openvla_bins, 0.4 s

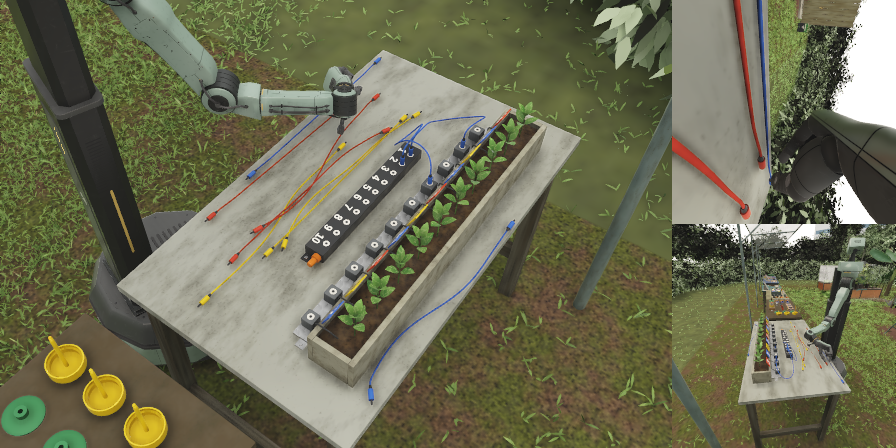R 53 -430 2195, 56 -20 80, -75 -53 40, 7, tips 19 37 148, 21 75 150, 7 53 89, -13 49 80. Base. Camera 2270, 0 -63 -77

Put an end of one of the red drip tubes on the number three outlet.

128 134 134 128 128 128 17 128 128 128 128 128 128 128 128 128 128 128 128 128 128 128
